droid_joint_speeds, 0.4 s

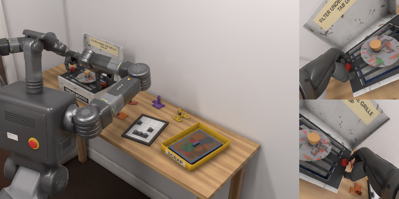R joints 108 14 -91 96 -119 95 -82, 544 -1 109, 0 0 -100, 96 -29 0, 23, tips 15 21 125, 15 75 126, 7 43 74, -10 40 66, -21 39 60. L joints 117 49 -108 91 84 -53 29, 618 238 110, 0 0 -100, -96 29 0, 24, tips 15 -21 124, 15 -76 126, 6 -44 74, -10 -40 66, -21 -39 60. Torso joints 185. Base. Camera -887 -891 1087, 77 34 -54, 41 -91 1

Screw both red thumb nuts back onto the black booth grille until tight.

[-0.02, -0.16, -0.02, -0.31, -0.02, -0.15, -0.24, 0.76, 0.000, 0.000, 0.000, 0.000, -0.003, 0.000, 0.000, 0.000, 0.000, 0.000, 0.000, 0.000, 0.000, 0.000, 0.000, 0.00, -0.06, -0.09, -0.24, 0.06, 0.07, -0.04, 0.77, 0.000, 0.000, 0.000, 0.001, 0.001, 0.000, 0.000, 0.000, 0.000, 0.000, 0.000, 0.000, 0.000, 0.000, 0.000, 0.000, -0.003, -0.002, -0.003]
